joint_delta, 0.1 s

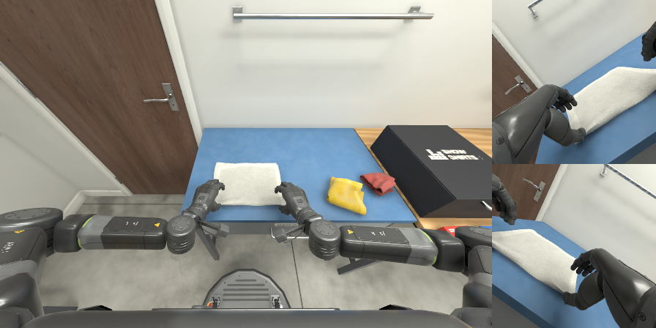R joints 43 56 -91 133 -26 -65 98, 378 -127 224, 44 20 -88, 87 12 47, 48, tips 15 16 124, 21 78 126, 4 78 125, -12 79 121, -27 80 109. L joints 52 49 -99 130 -23 -71 101, 390 98 224, 44 -20 -87, -88 11 -47, 48, tips 15 -15 124, 21 -79 125, 4 -79 125, -12 -79 121, -27 -82 110. Torso joints 340. Base. Head 0 48. Camera 75 0 771, 66 0 -75, 0 -100 0

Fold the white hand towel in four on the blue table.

R553525489504578583443504t500498500i500502500m500502500r500502500l500503500 L561521494490579595450503t500501500i500499500m500498500r500499500l500499500 B500500500
